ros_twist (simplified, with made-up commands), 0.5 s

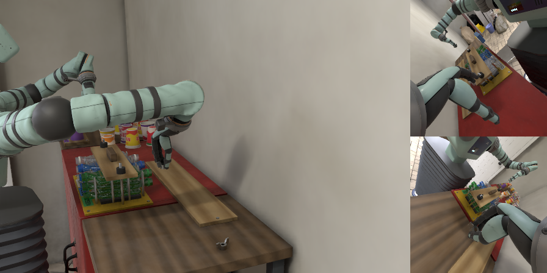R 413 -471 175, 0 -1 -100, -10 100 -1, 11, tips 14 26 105, 18 50 106, 3 50 105. L 433 155 207, 0 0 -100, 11 99 0, 81, tips 13 10 103, 18 -89 104, 3 -89 106. Base. Camera -54 -1397 506, 52 82 -25, 84 -54 -2

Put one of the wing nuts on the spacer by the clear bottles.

right_twist: {linear: {x: 0.010, y: 0.291, z: 0.000}, angular: {x: -0.01, y: 0.00, z: 0.20}}
right_gripper: {position: 0.000}
right_thumb: {thumb_x: 0.000, thumb_y: 0.000, thumb_z: 0.000}
right_index: {index_x: 0.000, index_y: 0.000, index_z: 0.000}
right_middle: {middle_x: 0.000, middle_y: 0.000, middle_z: 0.000}
left_twist: {linear: {x: 0.000, y: 0.001, z: 0.000}, angular: {x: 0.00, y: 0.00, z: 0.00}}
left_gripper: {position: 0.081}
left_thumb: {thumb_x: 0.000, thumb_y: 0.000, thumb_z: 0.000}
left_index: {index_x: 0.000, index_y: 0.000, index_z: 0.000}
left_middle: {middle_x: 0.000, middle_y: 0.000, middle_z: 0.000}
cmd_vel: {linear: {x: 0.000, y: 0.000}, angular: {z: 0.000}}
